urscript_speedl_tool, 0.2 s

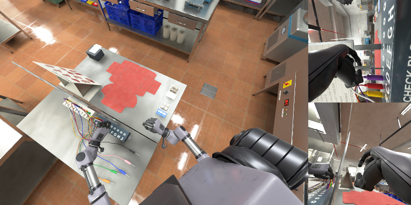R -69 686 107, -93 28 24, -16 -89 42, 8, tips 15 30 108, 22 63 109, 5 43 74, -11 40 66, -27 38 60. L -356 738 136, -30 41 86, -80 38 -46, 1, tips 13 -34 108, 22 -55 110, 5 -45 62, -12 -43 56, -28 -41 51. Base. Head -34 69. Camera 861, 0 93 36, 100 0 0

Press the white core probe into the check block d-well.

speedl(in_tool([0.000, 0.000, 0.000, 0.00, 0.00, 0.00]), a=5) # right
rq_move(233) # right
set_thumb([0.000, 0.000, 0.000]) # right
set_index([0.000, 0.000, 0.000]) # right
set_middle([0.000, 0.000, 0.000]) # right
set_ring([0.000, 0.000, 0.000]) # right
set_little([0.000, 0.000, 0.000]) # right
speedl(in_tool([0.015, 0.007, 0.007, 0.00, 0.00, 0.00]), a=5) # left
rq_move(255) # left
set_thumb([0.000, 0.000, 0.000]) # left
set_index([0.000, 0.000, 0.000]) # left
set_middle([0.000, 0.000, 0.000]) # left
set_ring([0.000, 0.000, 0.000]) # left
set_little([0.000, 0.000, 0.000]) # left
set_base([0.000, 0.000, 0.00])
set_head([0.00, 0.00])
